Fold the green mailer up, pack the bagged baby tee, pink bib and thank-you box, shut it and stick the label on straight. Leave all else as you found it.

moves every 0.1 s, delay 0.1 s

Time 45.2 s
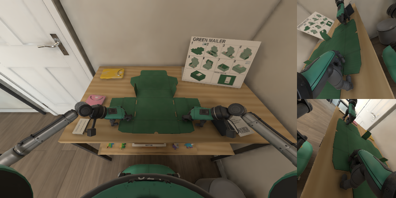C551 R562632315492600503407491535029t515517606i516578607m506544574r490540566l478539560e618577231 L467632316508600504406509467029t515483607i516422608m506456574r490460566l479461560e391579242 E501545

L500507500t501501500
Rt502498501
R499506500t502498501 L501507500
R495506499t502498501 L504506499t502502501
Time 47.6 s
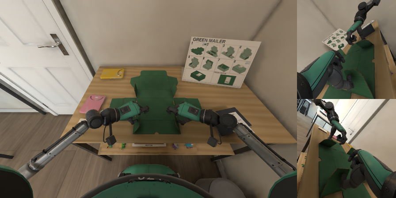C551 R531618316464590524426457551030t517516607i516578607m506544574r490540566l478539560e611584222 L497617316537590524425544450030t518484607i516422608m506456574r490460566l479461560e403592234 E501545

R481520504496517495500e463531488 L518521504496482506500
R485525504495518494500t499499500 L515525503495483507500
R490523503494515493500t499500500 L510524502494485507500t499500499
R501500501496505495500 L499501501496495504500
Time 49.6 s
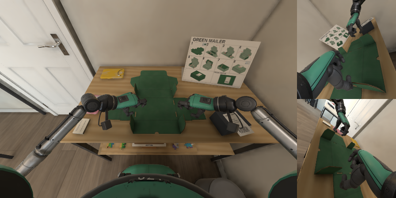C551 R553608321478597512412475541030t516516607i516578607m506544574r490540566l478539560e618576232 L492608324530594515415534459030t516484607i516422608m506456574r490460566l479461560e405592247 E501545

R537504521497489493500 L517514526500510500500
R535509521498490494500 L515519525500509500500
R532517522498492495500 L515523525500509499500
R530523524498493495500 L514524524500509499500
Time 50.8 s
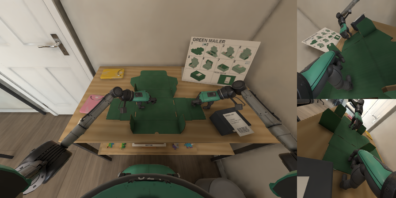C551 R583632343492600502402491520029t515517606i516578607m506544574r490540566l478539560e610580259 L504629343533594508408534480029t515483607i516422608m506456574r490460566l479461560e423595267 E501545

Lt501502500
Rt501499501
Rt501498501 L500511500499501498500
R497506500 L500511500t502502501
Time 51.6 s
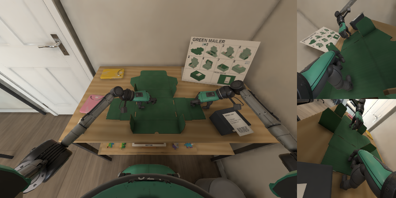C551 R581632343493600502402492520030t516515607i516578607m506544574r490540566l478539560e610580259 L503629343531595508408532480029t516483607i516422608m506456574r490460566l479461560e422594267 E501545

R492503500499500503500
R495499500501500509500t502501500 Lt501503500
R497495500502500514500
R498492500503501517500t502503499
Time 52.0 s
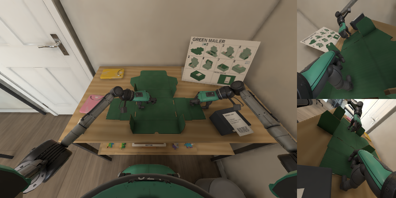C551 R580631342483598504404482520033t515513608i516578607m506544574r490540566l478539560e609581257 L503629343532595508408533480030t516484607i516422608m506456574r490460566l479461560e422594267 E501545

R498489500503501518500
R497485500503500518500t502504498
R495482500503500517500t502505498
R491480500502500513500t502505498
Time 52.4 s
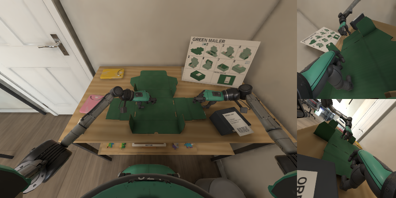C551 R579624342459591509411458518032t516514607i516578607m506544574r490540566l478539560e607583257 L503629343532595508408533480030t516484607i516422608m506456574r490460566l479461560e422594267 E501545

R485479500501500509500t502505498
R484478501501501505500t499500500
R483480501t499498501 L500512499
R480483501500500501500 Lt500504501
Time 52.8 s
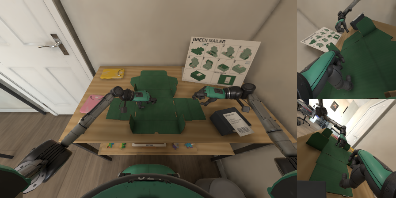C551 R572615342452587511415451518028t517517606i516578607m506544574r490540566l478539560e607584255 L503629343532595508408533480029t516484607i516422608m506456574r490460566l479461560e422594267 E501545

R482488502t499499500
R506498502
R533509502
R539526502
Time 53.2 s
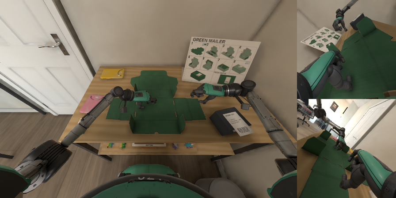C551 R574613342451587511415450518029t516517607i516578607m506544574r490540566l478539560e608583255 L504629343532594508408533480029t516483607i516422608m506456574r490460566l479461560e423594267 E501545

R530538502
R515528501
R505510502
Lt500504500
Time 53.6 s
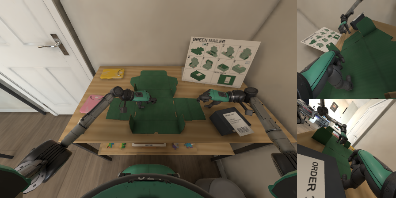C551 R583623342451586511415450518029t516517607i516578607m506544574r490540566l478539560e606583258 L503629343532594508408533480029t516484607i516422608m506456574r490460566l479461560e422594267 E501545

hold
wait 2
R500502502
R500502503
hold
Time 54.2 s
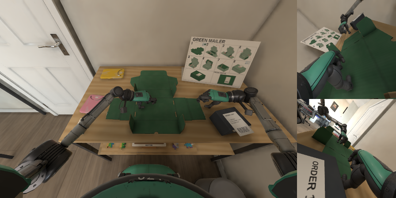C551 R583624342451587511415450518029t516517607i516578607m506544574r490540566l478539560e606583259 L504629343532594508408533480030t516484607i516422608m506456574r490460566l479461560e422594267 E501545

R500501503
Lt501505500
hold
R500502501499500497500
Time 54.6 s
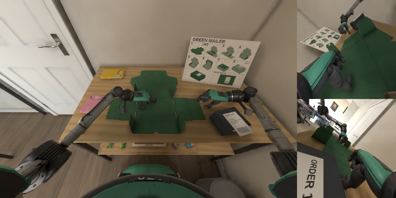C551 R583624343451587511415450518029t516517607i516578607m506544574r490540566l478539560e606583259 L504629343532594508408533480030t516484607i516422608m506456574r490460566l479461560e422594267 E501545

R498505502498500490500
R497507503496500484500e509493496
R498507502496500482500
R499508502496500482500
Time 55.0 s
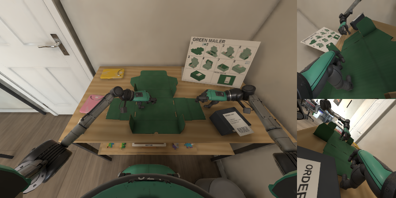C551 R583626343466594507408466519029t516517607i516578607m506544574r490540566l478539560e609581258 L504628343532594508408533480030t516484607i516422608m506456574r490460566l479461560e422594267 E501545

R498508502496500483500
R498510502497500486500
R499516502498500491500
R500517502499500495500
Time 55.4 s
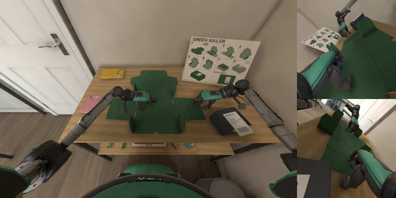C551 R583630343489599503403488520029t516517607i516578607m506544574r490540566l478539560e610580259 L504628343532594508408533480030t516484607i516422608m506456574r490460566l479461560e422594267 E501545

R500510502
R500508501
Rt500498501
R500508501499500501500
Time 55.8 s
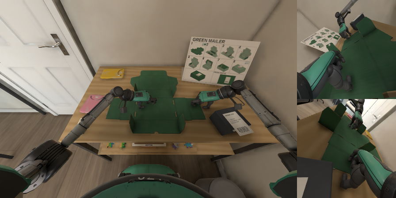C551 R583632343492600503402492520028t516517606i516578607m506544574r490540566l478539560e610580259 L504629343532594508408533480030t515484607i516422608m506456574r490460566l479461560e423594267 E501545

R498507501
R494507500t500497501
R491506500
R489506500
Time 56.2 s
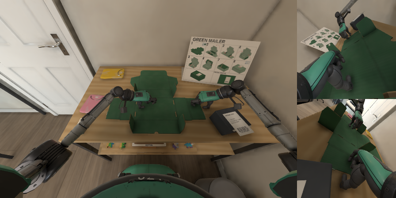C551 R582632343493600502402493521031t515515607i516578607m506544574r490540566l478539560e610580259 L504628343532594508408533480030t515484607i516422608m506456574r490460566l479461560e422594267 E501545

R490503500500500505500
R495499500502500512500t501500500 Lt502505500
R499496500503500518500
R500493500503500520500t502503499
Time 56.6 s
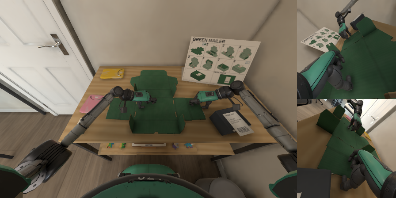C551 R579631342483598505404482520033t514513608i516578607m506544574r490540566l478539560e609581257 L503628343532594508408533480030t516484607i516422608m506456574r490460566l479461560e422594267 E501545

R500490500504500519500
R499490500503500517500t503504498
R497492500502500513500
R496496501501500507500t503504498 Lt501504499
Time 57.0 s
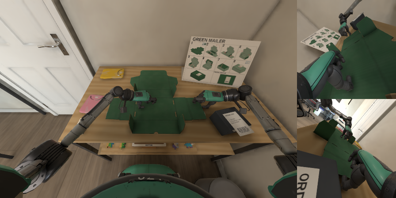C551 R580626342459591509411458519032t515514607i516578607m506544574r490540566l478539560e606583257 L503628343532594508408533480030t516485607i516422608m506456574r490460566l479461560e422594267 E501545

R495500501500500503500
R495501501
Rt502503499
R494499501500500502500
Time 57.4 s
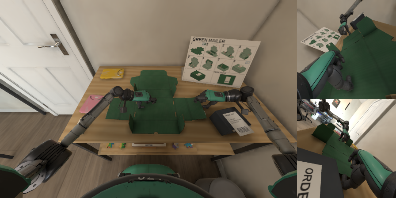C551 R580625342456589510412455519030t516516607i516578607m506544574r490540566l478539560e606583257 L503628343532594508408533480030t516485607i516422608m506456574r490460566l479461560e422594267 E501545

R493493501500500504500
R490487501500500505500
R486483501500500504500
R482482500500500503500 Lt500503500
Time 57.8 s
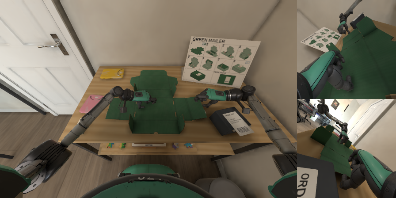C551 R578621342453588510414452518030t516516607i516578607m506544574r490540566l478539560e607583257 L503628343532594508408533480030t516485607i516422608m506456574r490460566l479461560e422594267 E501545

R478483500t502502499e502500494
R475486501
R474490501t502500500
R488496501t502498500
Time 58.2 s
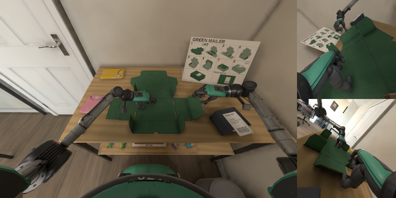C551 R571613343452587510415451518026t516519606i516578607m506544574r490540566l478539560e608583255 L503629343532594508408533480030t516484607i516422608m506456574r490460566l479461560e422594267 E501545

R516505501t502497501
R535518501t502497501
R536533502t500498501
R525535502t498499500 Lt501504499
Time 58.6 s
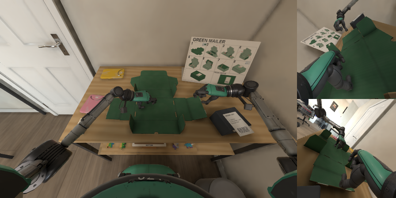C551 R578617342451587510415450518029t518517607i516578607m506544574r490540566l478539560e608583257 L504629343532594508408533480030t516484607i516422608m506456574r490460566l479461560e422594267 E501545

R511520502
hold
R500501501
R500501501
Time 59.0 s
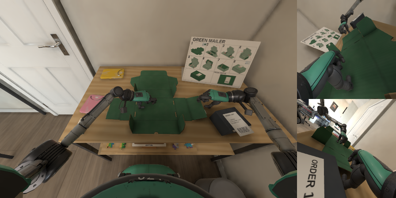C551 R583624342451587510415450518030t516516607i516578607m506544574r490540566l478539560e606583259 L504629343532594508408533480030t516484607i516422608m506456574r490460566l479461560e422594267 E501545

R496502501
R487504502
R480506501 Lt501504500
R479507501
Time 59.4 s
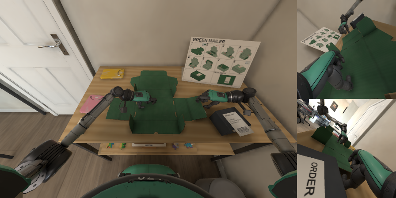C551 R579625342451587510415450518030t516516607i516578607m506544574r490540566l478539560e605585258 L503629343532594508408533480030t516484607i516422608m506456574r490460566l479461560e422594267 E501545

R482499501500500501500
R488482501501500503500
R490470501501501504500e507497493
R488466502501500505500
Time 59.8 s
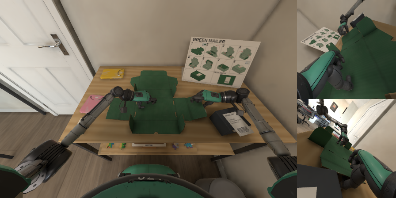C551 R572621342449585511417448518030t516516607i516578607m506544574r490540566l478539560e606585255 L504629343532594508408533480030t516484607i516422608m506456574r490460566l479461560e422594267 E501545

R483468501501500506500
R479470501501500505500
R476473501500500504500
R474475502500500504500
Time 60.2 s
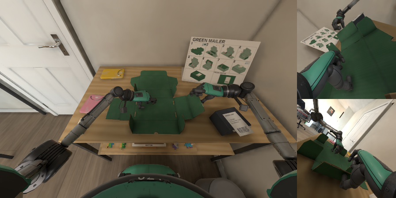C551 R564607342443582513420442517030t516516607i516578607m506544574r490540566l478539560e606586254 L503629343532594508408533480030t516484607i516422608m506456574r490460566l479461560e422594267 E501545

R471478502
R469481502501500502500
R482490502501500502500
R513505502
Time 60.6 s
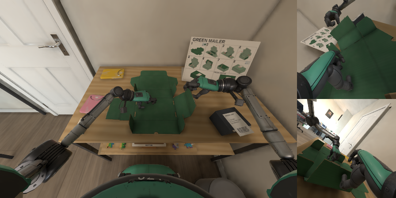C551 R552598342441579513422439516030t516516607i516578607m506544574r490540566l478539560e604587254 L503629343532594508408533480030t516484607i516422608m506456574r490460566l479461560e422594267 E501545

R537517502
R545521501e508493499 L500512499
R544517501
R541506502
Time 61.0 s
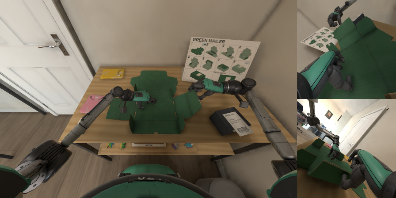C551 R566604342440579514423438517030t516516607i516578607m506544574r490540566l478539560e607585254 L503629343532594508408533480030t516484607i516422608m506456574r490460566l479461560e422594267 E501545

R531499502
R516499501
hold
hold
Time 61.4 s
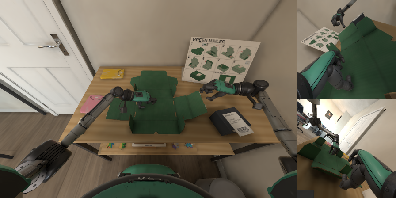C551 R577604342440579514423438517030t516516607i516578607m506544574r490540566l478539560e609583255 L503629343532594508408533480030t516484607i516422608m506456574r490460566l479461560e422594267 E501545

hold
Rt500500501i500501502
Rt501496507i500506509m499500509r500499503
Rt503488514i501516516m498508529r499500521l502496510
Rt500479515i502520514m498536546r497523548l500507535
Rt497478508i505518506m498558538r497554550l495539546
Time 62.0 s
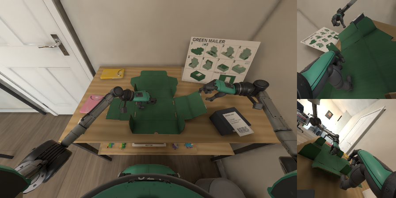C551 R577604342440579513423438517047t518507619i516591622m505547597r490538582l480536568e609583255 L503629343532594508408533480030t516484607i516422608m506456574r490460566l479461560e422594267 E501545

Rt498485502m500551518r498563528l491566528
Rt499493499i503504499m501526502r500537506l494550507
Ri501502500m500510499r501516498l499525494
Rr500507499l500509495
